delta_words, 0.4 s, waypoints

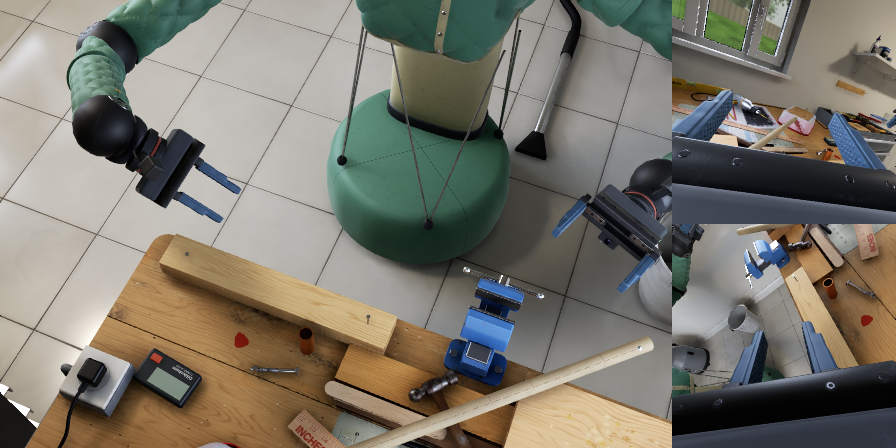R -179 1061 685, 77 59 -25, -52 35 -78, 41. L 367 1051 583, -67 -20 -71, -71 -11 70, 110. Camera 1300, -1 85 52, 100 1 0

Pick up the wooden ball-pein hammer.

R right 89 down 15 near 23 tipaway 10 ccw 11 tipleft 3 L left 32 up 3 near 16 tipnear 14 cw 8 tipright 6 close 33
